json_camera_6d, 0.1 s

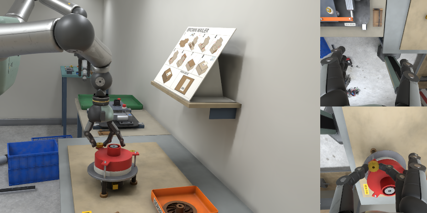R -223 133 1159, -7 97 23, 94 -1 34, 21, tips 0 -20 145, 23 86 142, 0 18 146, -23 82 144. L -395 -160 1637, -8 97 23, 24 24 -94, 126, tips 0 76 145, 23 -74 147, 0 -74 147, -23 -74 147. Base. Camera 572, 8 -97 -23
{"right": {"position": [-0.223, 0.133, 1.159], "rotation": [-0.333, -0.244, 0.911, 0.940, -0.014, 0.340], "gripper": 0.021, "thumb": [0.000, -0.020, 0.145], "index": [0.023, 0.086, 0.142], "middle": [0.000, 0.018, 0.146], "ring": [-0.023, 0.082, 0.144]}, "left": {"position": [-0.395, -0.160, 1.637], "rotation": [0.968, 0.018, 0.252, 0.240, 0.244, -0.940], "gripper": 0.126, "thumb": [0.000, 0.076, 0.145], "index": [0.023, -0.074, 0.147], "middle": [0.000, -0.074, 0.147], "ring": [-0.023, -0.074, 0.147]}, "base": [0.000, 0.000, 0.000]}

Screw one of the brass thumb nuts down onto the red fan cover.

{"right": {"position": [-0.223, 0.131, 1.159], "rotation": [-0.334, -0.243, 0.911, 0.940, -0.014, 0.341], "gripper": 0.022, "thumb": [0.000, -0.021, 0.145], "index": [0.023, 0.086, 0.142], "middle": [0.000, 0.019, 0.146], "ring": [-0.023, 0.083, 0.143]}, "left": {"position": [-0.395, -0.160, 1.637], "rotation": [0.968, 0.017, 0.252, 0.240, 0.244, -0.940], "gripper": 0.126, "thumb": [0.000, 0.076, 0.145], "index": [0.023, -0.074, 0.147], "middle": [0.000, -0.074, 0.147], "ring": [-0.023, -0.074, 0.147]}, "base": [0.000, 0.000, 0.000]}
